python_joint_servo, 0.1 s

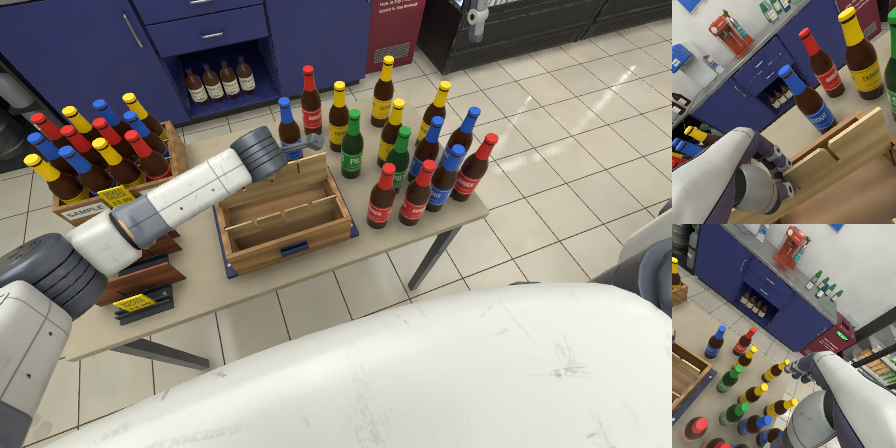R joints 87 72 -54 118 -102 93 -138, 489 -330 522, 0 0 -100, 100 0 0, 96, tips 15 -12 123, 21 106 124, 4 106 125, -13 107 122, -28 104 102. L joints 57 11 -80 85 18 -79 75, 594 -39 176, 7 2 -100, -100 0 -7, 0, tips 15 -40 124, 23 -54 125, 6 -54 125, -10 -43 56, -22 -41 51. Torso joints 811. Base. Head -20 61. Camera 112 -23 745, 46 -17 -87, -35 -94 0
right.servo_j([1.511, 1.257, -0.940, 2.058, -1.772, 1.621, -2.412])
right.gripper.move(0.096)
right.move_thumb(0.015, -0.012, 0.123)
right.move_index(0.021, 0.106, 0.124)
right.move_middle(0.004, 0.106, 0.125)
right.move_ring(-0.013, 0.107, 0.122)
right.move_little(-0.028, 0.104, 0.102)
left.servo_j([1.001, 0.189, -1.390, 1.483, 0.319, -1.376, 1.308])
left.gripper.move(0.000)
left.move_thumb(0.015, -0.040, 0.124)
left.move_index(0.023, -0.054, 0.125)
left.move_middle(0.006, -0.054, 0.125)
left.move_ring(-0.010, -0.043, 0.056)
left.move_little(-0.022, -0.041, 0.051)
torso.move(0.811)
base.move(0.000, 0.000, 0.000)
head.move(-0.355, 1.056)

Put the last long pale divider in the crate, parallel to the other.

left.servo_j([0.991, 0.187, -1.394, 1.471, 0.309, -1.362, 1.311])
left.move_thumb(0.015, -0.050, 0.121)
left.move_index(0.022, -0.048, 0.123)
left.move_middle(0.006, -0.048, 0.122)
left.move_ring(-0.010, -0.043, 0.055)
left.move_little(-0.021, -0.041, 0.051)
